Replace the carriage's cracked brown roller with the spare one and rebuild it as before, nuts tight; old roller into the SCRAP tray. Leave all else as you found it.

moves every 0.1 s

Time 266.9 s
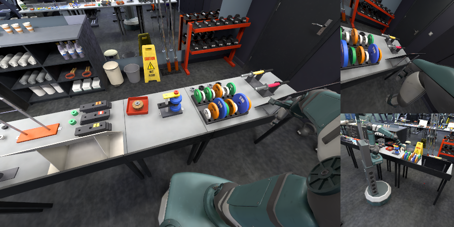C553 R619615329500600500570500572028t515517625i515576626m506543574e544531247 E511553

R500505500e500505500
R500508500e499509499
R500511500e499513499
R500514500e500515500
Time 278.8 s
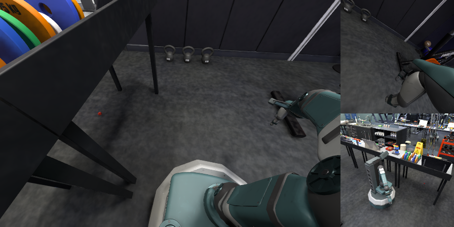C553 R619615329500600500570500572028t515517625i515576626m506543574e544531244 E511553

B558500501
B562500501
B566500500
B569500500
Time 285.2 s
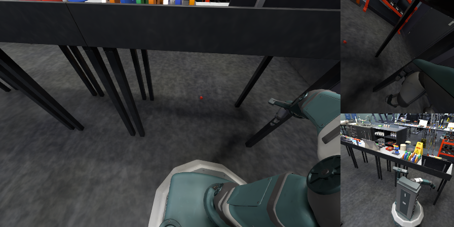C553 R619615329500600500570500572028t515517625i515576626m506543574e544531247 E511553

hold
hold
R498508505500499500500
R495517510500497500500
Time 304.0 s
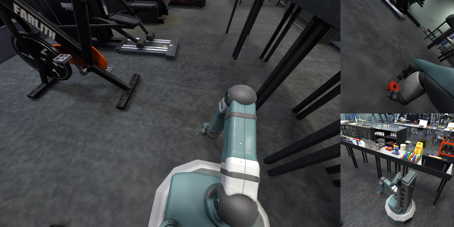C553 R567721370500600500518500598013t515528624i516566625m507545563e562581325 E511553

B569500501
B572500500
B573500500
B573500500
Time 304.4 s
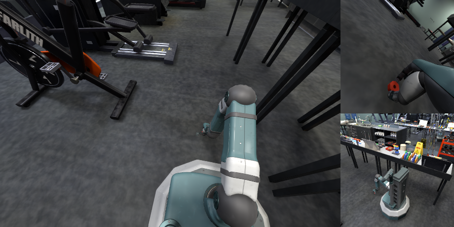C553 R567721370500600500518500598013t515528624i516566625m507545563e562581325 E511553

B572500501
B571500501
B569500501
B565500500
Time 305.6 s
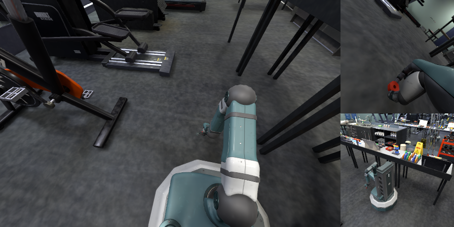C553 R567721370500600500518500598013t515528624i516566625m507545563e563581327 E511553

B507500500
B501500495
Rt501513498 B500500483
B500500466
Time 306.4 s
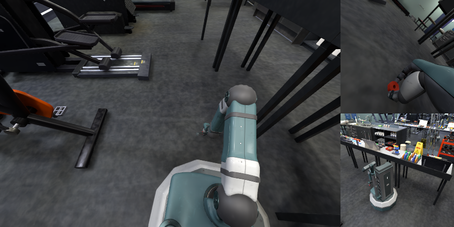C553 R568721370500600500519500598013t515527625i516566625m507545563e561581329 E511553

B500500428
B500500433
B500500441
B500500452
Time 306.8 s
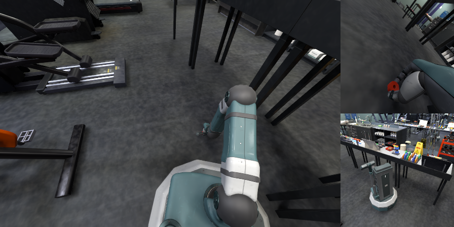C553 R568721370500600500519500598013t515527625i516566625m507545563e562581329 E511553

B500500466
R499500500 B500500483
hold
R499499500
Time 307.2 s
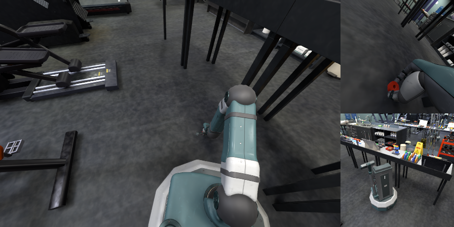C553 R567721370500600500519500598013t515527625i516566625m507545563e563581328 E511553

R500499500500500500500
R500500500
hold
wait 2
R500499500
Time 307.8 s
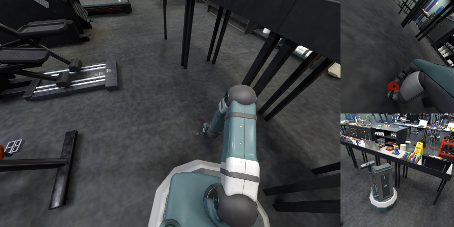C553 R567721370500600500519500598013t515527625i516566625m507545563e563581328 E511553

R500497500e500497500
R500493500e500493500
R500489500e500490500
R500487500e500487500
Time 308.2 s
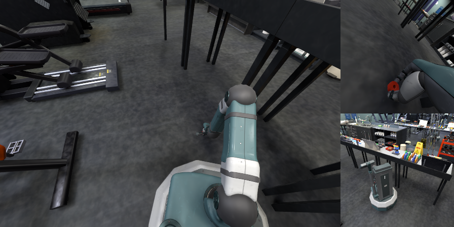C553 R567721370500600500519500598013t515527625i516566625m507545563e563582328 E511553

R500484500e500484500
R500480500e500481500
R500477500e500478499
R500475500e500475498
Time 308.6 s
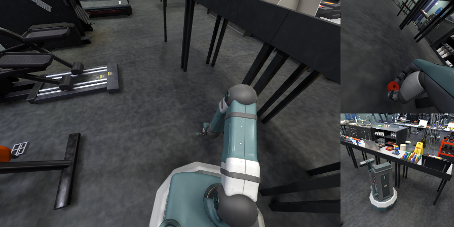C553 R567720370500600500519500598013t515527625i516566625m507545563e563581328 E511553

R500476500e500477499
R500478500e500478500
R500479500e500479500
R500479500e500479500
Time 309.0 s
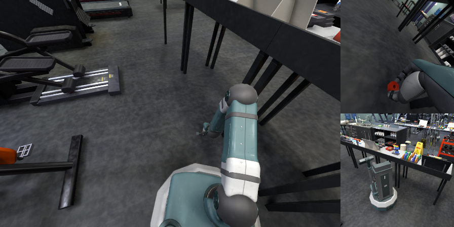C553 R567719370500600500519500598013t515527625i516566625m507545563e563581328 E511553

R500479500e500479500
R500479500e500479500
R500480500e500480500
R500479500e500480500
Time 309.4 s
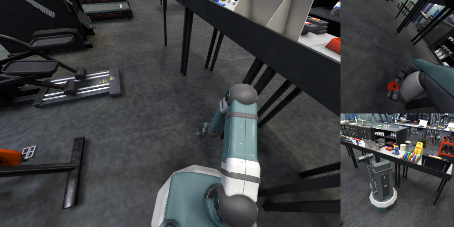C553 R567719370500600500519500598013t515527625i516566625m507545563e563580328 E511553

R500480500e500480500
R500480500e500480500
R500481500e500481501
R500479500e500479500
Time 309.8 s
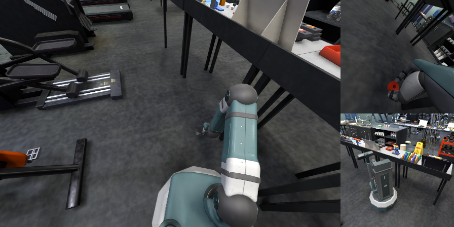C553 R567719370500600500519500598013t515527625i516566625m507545563e563581328 E511553

R500479500e500479500
R500479500e500479500
R500480500e500480501
R500478500e500479500
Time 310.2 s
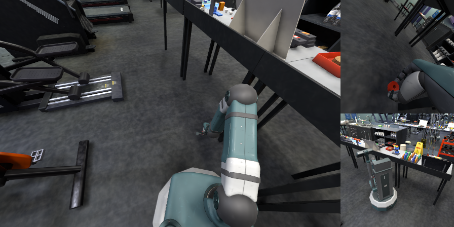C553 R567720370500600500519500598013t515527625i516566625m507545563e563581328 E511553

R500478500e500478500
R500477500e500478500
R500477500e500477500
R500478500e500478500
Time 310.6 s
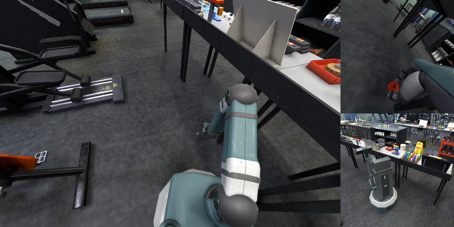C553 R567719370500600500519500598013t515527625i516566625m507545563e563581328 E511553

R500480500e500480500
R500480500e500480500
R500478500e500479500
R500477500e500478500
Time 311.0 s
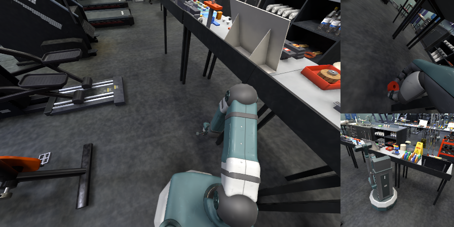C553 R567719370500600500519500598013t515527625i516566625m507545563e563581328 E511553

R500478500e500478500
R500479500t502514496e500479500
R500479500e500479500
R500479500e500479500
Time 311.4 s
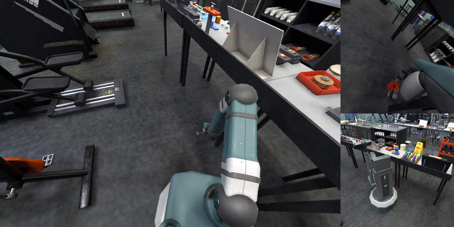C553 R567719370500600500519500598013t516528625i516566625m507545563e563581328 E511553

R500479500e500480500
R500479500e500479500
R500479500e500479500
R500480500e500480500
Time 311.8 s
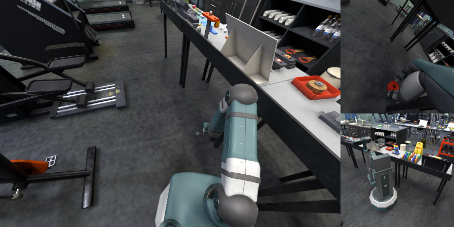C553 R567719370500600500519500598013t516528625i516566625m507545563e563581328 E511553

R500481500e500481500
R500480500e500481500
R500480500e500480500
R500481500e500481501
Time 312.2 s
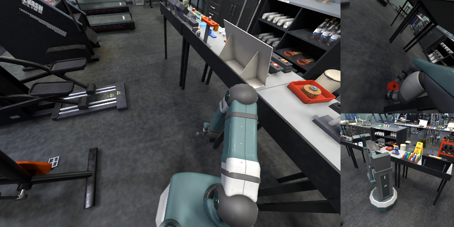C553 R567719370500600500519500598013t516528625i516566625m507545563e563581328 E511553

R500483500e500483502
R500485500t500513496e500485502
R500488500e500488501
R500492500e500492501
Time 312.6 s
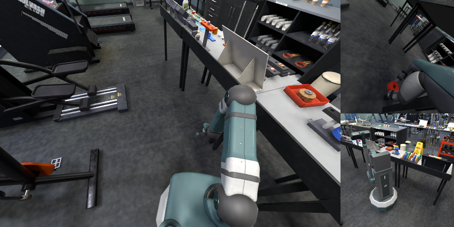C553 R567721370500600500519500598013t516527624i516566625m507545563e563582328 E511553

R500496500
R500498500
hold
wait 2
R500498500
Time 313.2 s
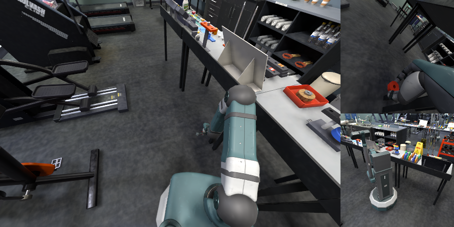C553 R567721370500600500519500598013t516527624i516566625m507545563e563581328 E511553

R500496500e500496500
R500492500e500492500
R500487500e500487500
R500483500e500483500
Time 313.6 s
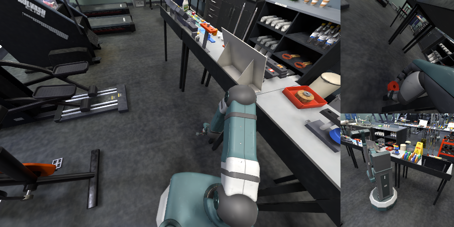C553 R567721370500600500519500598013t516527624i516566625m507545563e563581328 E511553

R500479500e500479500
R500476500e500476499
R500472500e500473497
R500475500e500475498
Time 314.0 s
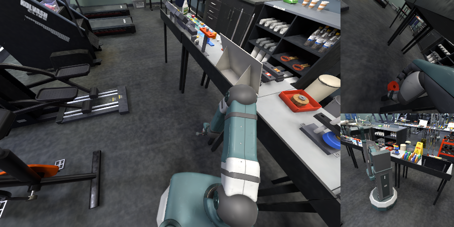C553 R567720370500600500519500598013t516527624i516566625m507545563e563580328 E511553

R500478500e500479500
R500479500e500479500
R500479500e500479500
R500479500e500479500
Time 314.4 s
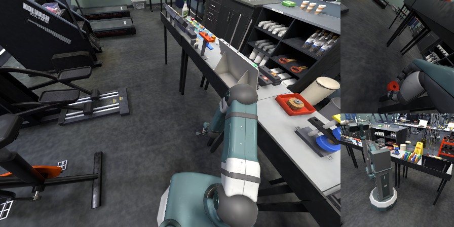C553 R567719370500600500519500598013t516527624i516566625m507545563e563579328 E511553

R500480500e500480501
R500479500e500479500
R500479500e500480500
R500478500e500478499
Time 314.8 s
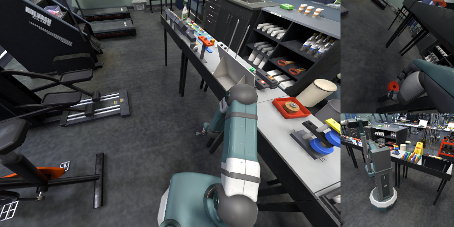C553 R567719370500600500519500598013t516527624i516566625m507545563e563580328 E511553

R500479500e500479500
R500480500e500480501
R500479500e500479501
R500477500e500478500
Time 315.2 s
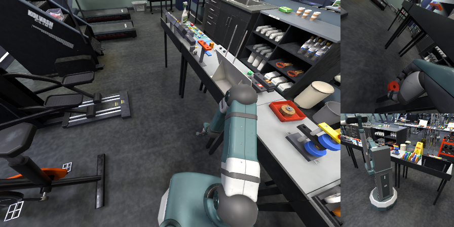C553 R567720370500600500519500598013t516527624i516566625m507545563e563580328 E511553

R500477500e500477499
R500479500e500479500
R500478500e500479500
R500478500e500479500
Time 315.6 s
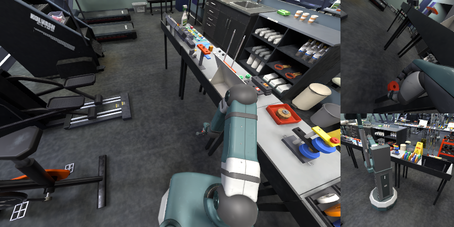C553 R567719370500600500519500598013t516527624i516566625m507545563e563580328 E511553

R500480500t499513497e500480500
R500481500e500481500
R500480500e500480500
R500479500e500479500
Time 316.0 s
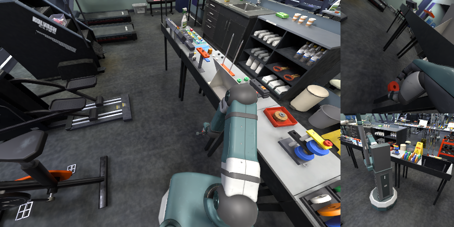C553 R567719370500600500519500598013t514527624i516566625m507545563e563580328 E511553

R500479500e500479500
R500480500e500480500
R500482500e500482501
R500485500e501485502
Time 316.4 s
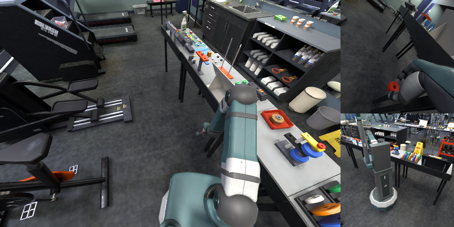C553 R567720370500600500519500598013t514527624i516566625m507545563e563580328 E511553

R501489500e501489502
R500494500
R500498500t502514496
hold
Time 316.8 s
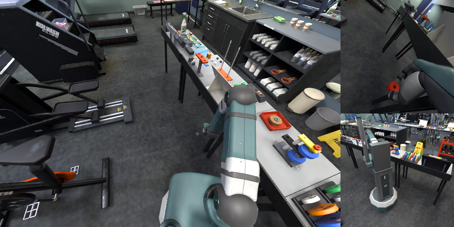C553 R567721370500600500519500598013t514527624i516566625m507545563e563581328 E511553

hold
hold
E493499
E472497
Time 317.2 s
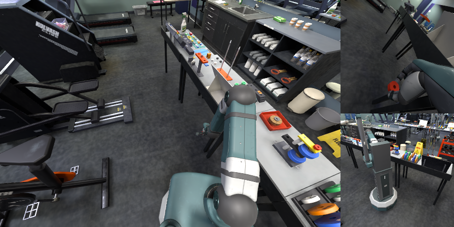C553 R567721371500600500518500598013t515528624i516566625m507545563e563581329 E511553

E440494
E405490
E377487
E359485
